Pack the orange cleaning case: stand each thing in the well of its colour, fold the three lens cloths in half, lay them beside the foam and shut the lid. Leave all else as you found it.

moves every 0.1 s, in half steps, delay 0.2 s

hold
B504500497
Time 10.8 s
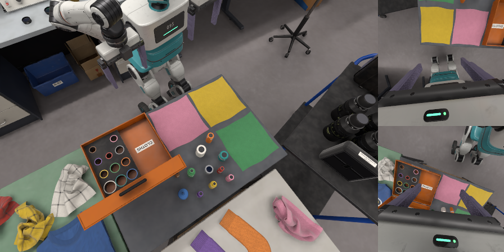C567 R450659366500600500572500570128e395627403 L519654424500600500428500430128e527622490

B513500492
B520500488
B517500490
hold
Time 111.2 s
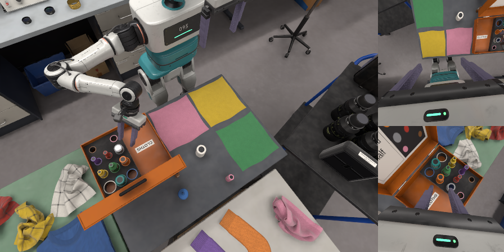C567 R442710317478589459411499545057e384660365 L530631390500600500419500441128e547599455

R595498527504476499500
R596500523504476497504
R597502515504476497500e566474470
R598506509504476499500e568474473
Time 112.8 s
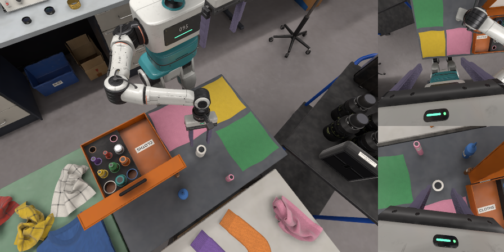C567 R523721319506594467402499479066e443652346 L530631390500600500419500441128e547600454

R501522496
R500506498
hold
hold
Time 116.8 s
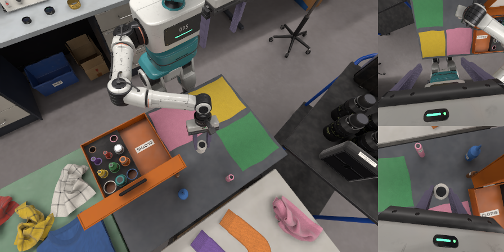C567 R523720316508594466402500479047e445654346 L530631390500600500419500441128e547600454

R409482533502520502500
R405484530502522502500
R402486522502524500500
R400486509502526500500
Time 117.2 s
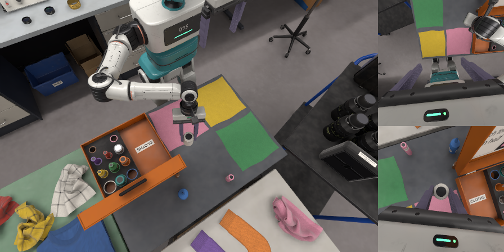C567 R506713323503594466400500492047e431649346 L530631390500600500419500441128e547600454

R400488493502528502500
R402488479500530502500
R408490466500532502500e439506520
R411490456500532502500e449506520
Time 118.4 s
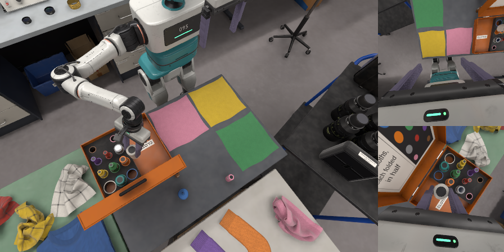C567 R446706302482594472416500554047e394655357 L530631390500600500419500441128e547600454

R435500427498518500500e506494497
R439500424498514502500e517490490
R442502420498512502500e526492485
R446510422498512500500
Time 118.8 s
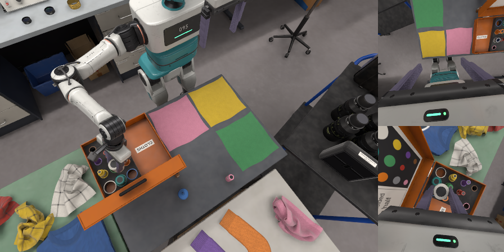C567 R431706286478594475425500566047e394655357 L530631390500600500419500441128e547600454

R456534438498510500500
R469558456498506502500
R487570476
R499570492
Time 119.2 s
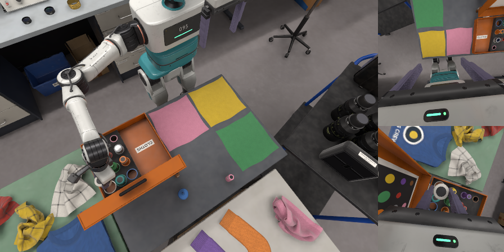C567 R419713271475594478431499573047e402656353 L530631390500600500419500441128e547599455

R502558498498500500500
R502544500
R502524500
hold
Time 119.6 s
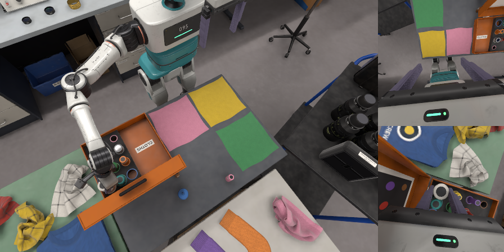C567 R418726270475594477432500573047e401660353 L530631390500600500419500441128e547599455

hold
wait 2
R498508500
R498516502
R498522502
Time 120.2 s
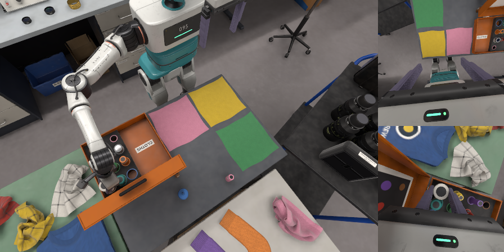C567 R419727270475594476432500573047e401660353 L530631390500600500419500441128e547600455

R500522500
R500524500
R500524500
R500524500
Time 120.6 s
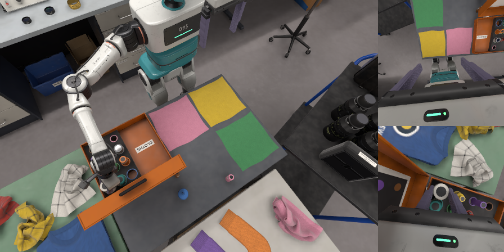C567 R418732270475594476432500573047e401662353 L530631390500600500419500441128e547600454

R500522500
R500514500
hold
hold
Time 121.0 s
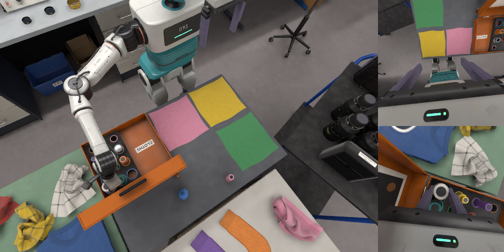C567 R418737270475594477432500573047e401663352 L530631390500600500419500441128e547600455

R500500500500500500510
R500500500500500500507
hold
hold
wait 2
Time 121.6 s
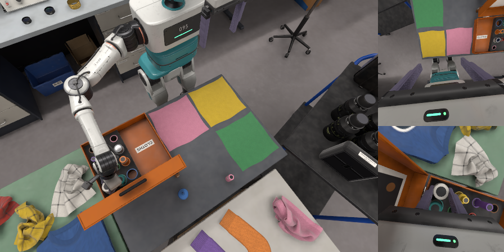C567 R418737270475594476432500573054e402664352 L530631390500600500419500441128e547600455

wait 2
R500478500
R500456500
R500436500
R502426502
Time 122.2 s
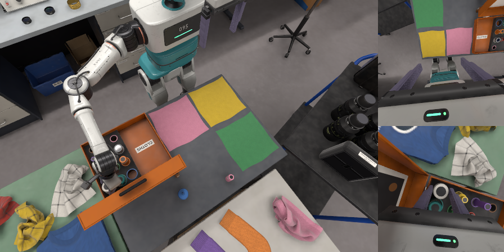C567 R418734270475594476432500573054e401663352 L530631390500600500419500441128e547600455

R514422518500494500500e487472510
R529428540498488502496
R543450560497482504500
R553472571497478504500
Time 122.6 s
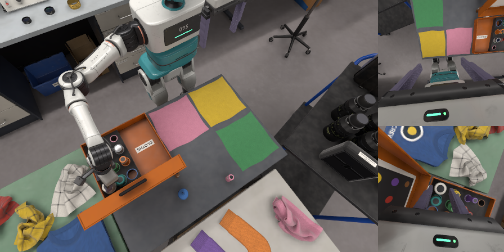C567 R421718273476594475429501571054e400658354 L530631390500600500419500441128e547600454

R559482576497476504500
R562484579498476502497
R567486575498474502500
R572488570498472502500
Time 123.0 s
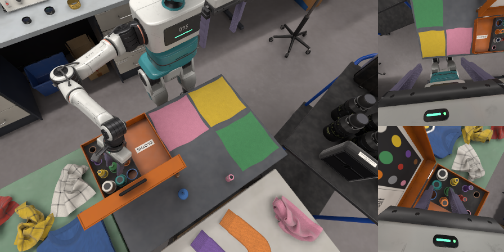C567 R432711288478592468418501558047e392658359 L530631390500600500419500441128e547600454

R578490565498470502500e506488497
R585492559496468501500
R590496552496468501500
R593498546496466499500
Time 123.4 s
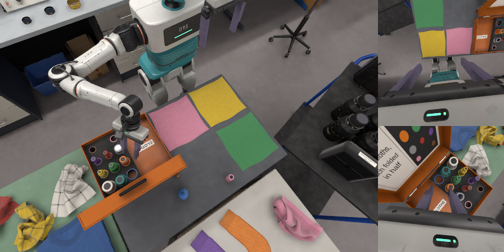C567 R448708303484590460408501538047e390657360 L530631390500600500419500441128e547600454

R593500542496464499500
R594500538496464499500e543482479
R596500539494464499500e545482480
R596498539494464499500e549482480
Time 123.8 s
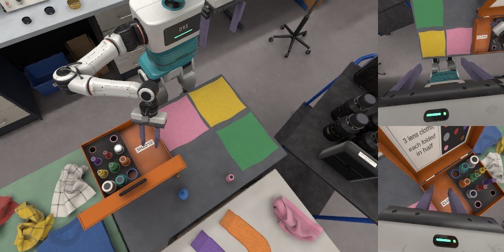C567 R469708313495589454401501513047e397655356 L530631390500600500419500441128e547600454

R596500535494464499500e553484481
R599502527494464499500
R601506513494466499500
R603508497494468497500
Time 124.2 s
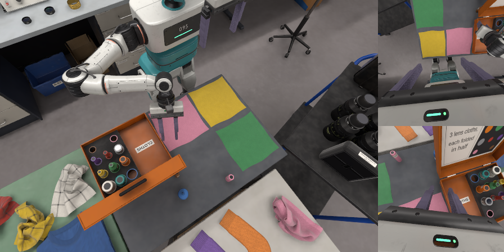C567 R493708321510586450402501482047e412650350 L530631390500600500419500441128e547600454

R601512481494470497500
R595514464492472497500e556504489
R589516451493476495500e549506492
R584516442495478495500
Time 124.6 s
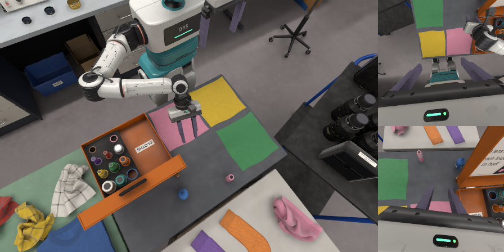C567 R515710318522583449408500461047e426650347 L530631390500600500419500441128e547600454

R581518436495480495500
R581518434493482495500
R579518436493482495500
R579516438495480495500
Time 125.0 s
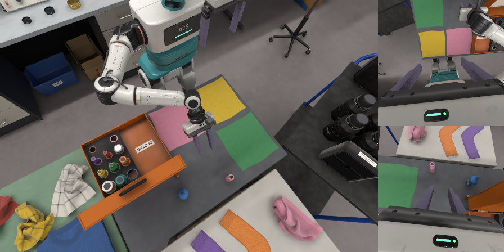C567 R533714305531581450415500447047e438654345 L530631390500600500419500441128e547600454

R579516438495480495500
R577520437493482495500
R564530446495486495500
R548538458497490496500
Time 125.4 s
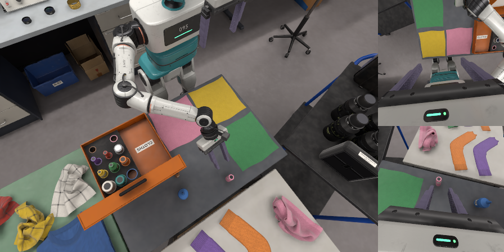C567 R551718292541578453424500435047e452660346 L530631390500600500419500441128e547600454

R528540469496496497500
R513536479
R503522490
hold
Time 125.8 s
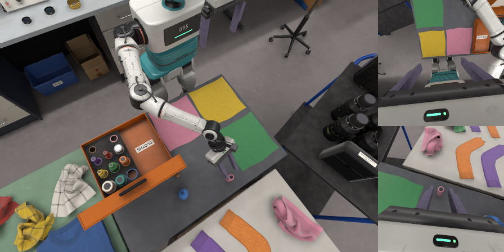C567 R558726286544577453427500432047e460665348 L530631390500600500419500441128e547600454

R498500498
R498500498500500500500
hold
hold
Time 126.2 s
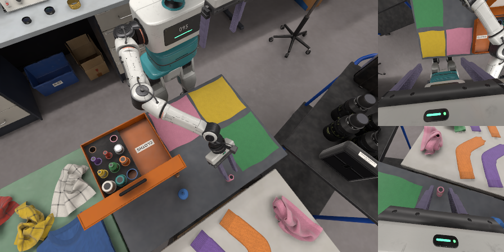C567 R559728285544577453427500432047e461667348 L530631390500600500419500441128e547600454

hold
R505516495
R509532491
R511542489
R509540489
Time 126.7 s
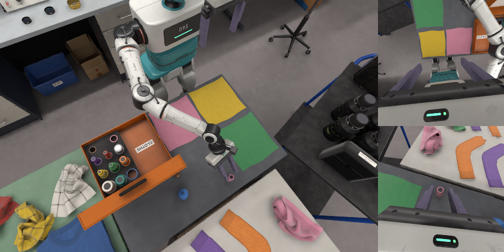C567 R559730284544577453427500432047e462668349 L530631390500600500419500441128e547600454

R509534491
R507526493
R504514497
R500506498
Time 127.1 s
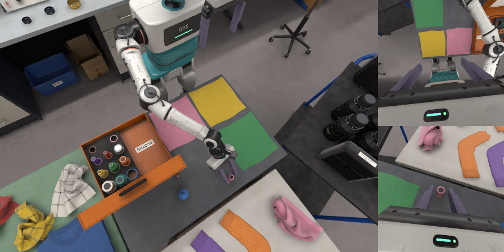C567 R561739282544577453427500432047e468674352 L530631390500600500419500441128e547600454

hold
R500500500500500500496
hold
hold
R500500500500500500496
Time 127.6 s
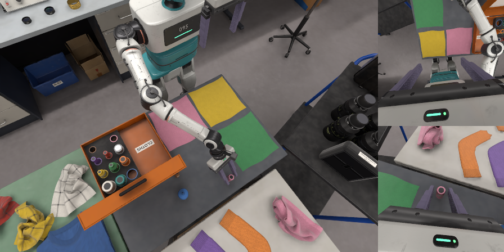C567 R561739282544577453427500432047e469675352 L530631390500600500419500441128e547600454

hold
R500500500500500500496
hold
R500500500500500500496
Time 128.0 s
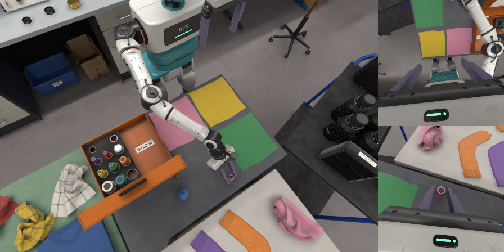C567 R561739282544577453427500432035e469675352 L530631390500600500419500441128e547600454

hold
R500500500500500500496
hold
R500500500500500500496
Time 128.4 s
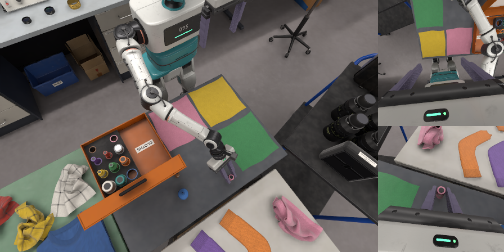C567 R562740282544577453427500432031e469675352 L530631390500600500419500441128e547600454

hold
R500500500500500500496
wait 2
R500478500
R500456500
R498438502
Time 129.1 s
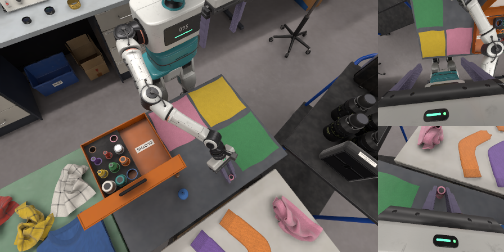C567 R562738282544577453427500432027e468674352 L530631390500600500419500441128e547600454

R493432505e481456489
R471436522
R446452541
R429470551
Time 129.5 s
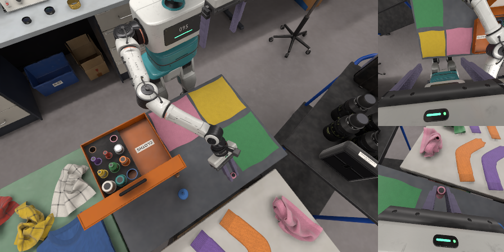C567 R560725283544576453427500432027e466668350 L530631390500600500419500441128e547600454

R422484556
R420490560
R422490560
R422490558
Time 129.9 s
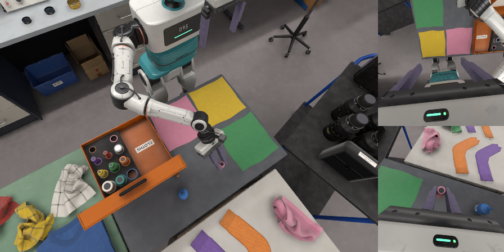C567 R543719296544576453427500432027e440659345 L530631390500600500419500441128e547600454

R422492558e418488508
R422490558e416488513
R420490556
R415490549
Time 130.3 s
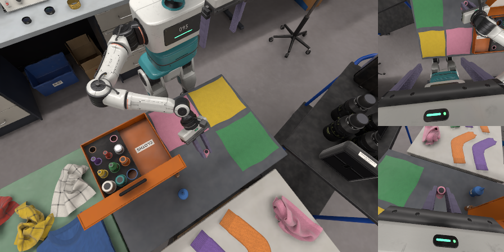C567 R528717307544576453427500432027e426657345 L530631390500600500419500441128e547600454

R412490541
R407492532
R404492522
R404492510
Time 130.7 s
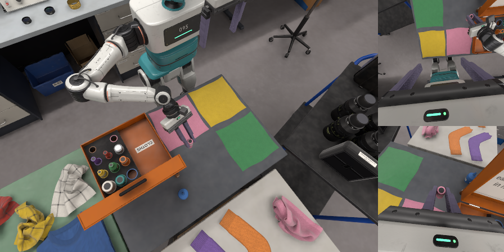C567 R509714317544576453427500432027e407658350 L530631390500600500419500441128e547600454

R401494499
R402494493
R403494489
R403494487
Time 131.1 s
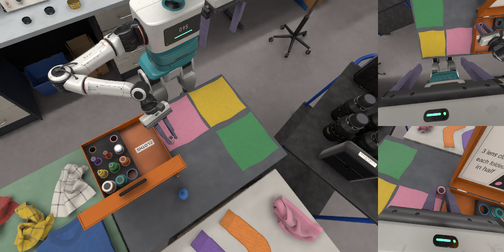C567 R488713319544576453427500432027e386662363 L530631390500600500419500441128e547600454

R403494489
R402496493
R401498499e459536581
R402498505
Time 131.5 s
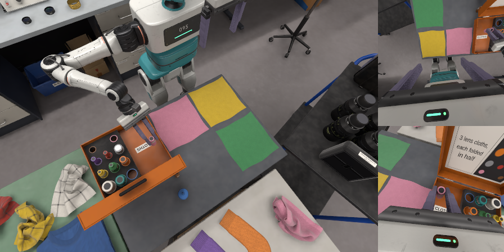C567 R466711317544576453427500431027e371668380 L530631390500600500419500441128e547600454

R404500512
R405502518
R404502524e485532587
R406504526e491536586
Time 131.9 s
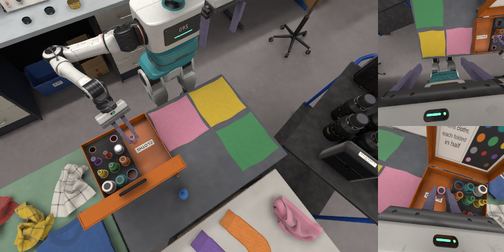C567 R445711319544576453427500432027e362676399 L530631390500600500419500441128e547600454

R410506529e498532578
R415518529
R424534526
R452550516
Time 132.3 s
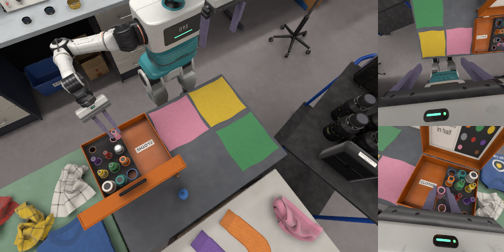C567 R422713326544576453427500432027e361685422 L530631390500600500419500441128e547600454

R481562506e507516527
R496558499e504514513
R500544500e503510508
R500524502
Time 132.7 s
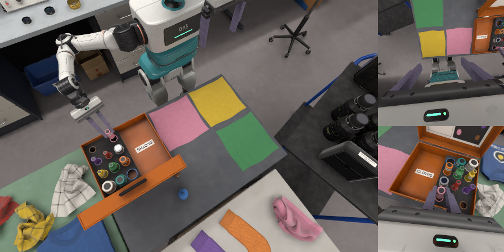C567 R416724328544576453427500432027e362687429 L530631390500600500419500441128e547600454

hold
hold
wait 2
R500506500
R500512500
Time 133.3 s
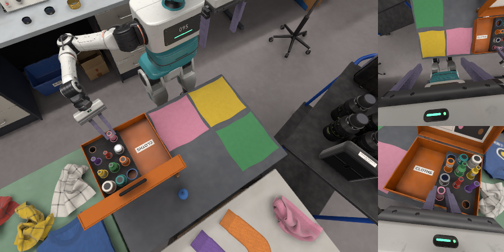C567 R416728328544577453427500432027e362688430 L530631390500600500419500441128e547600454

R500518500
R500522500
R500524500
R500524500
